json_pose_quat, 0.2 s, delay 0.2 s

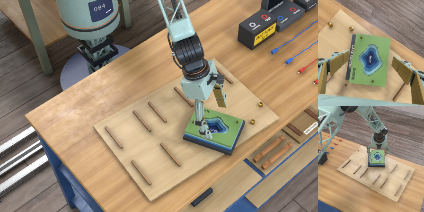R 981 -69 99, 28 14 -95, 45 -89 0, 142. Camera 1712 -822 1500, -51 36 -78, 62 78 -5
{"arm": {"position": [0.981, -0.069, 0.099], "rotation": [0.036, -0.961, -0.230, -0.152], "gripper": 0.142}}

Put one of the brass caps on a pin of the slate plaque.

{"arm": {"position": [1.001, -0.021, 0.126], "rotation": [0.042, -0.950, -0.266, -0.156], "gripper": 0.100}}
